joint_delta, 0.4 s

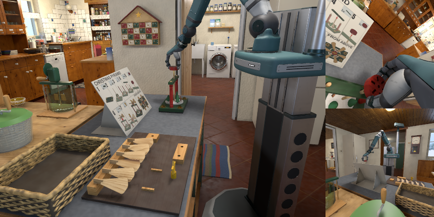R joints 54 29 122 -8 -9, 367 -414 262, -7 -6 -100, 68 -74 0, 49, tips 15 14 124, 21 78 125, 4 78 125. Torso joints 800. Base. Camera 630 925 479, -13 -93 -34, -99 15 -3

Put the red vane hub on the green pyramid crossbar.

R500510499491500485t501517498i500491499m500494499 B500500500
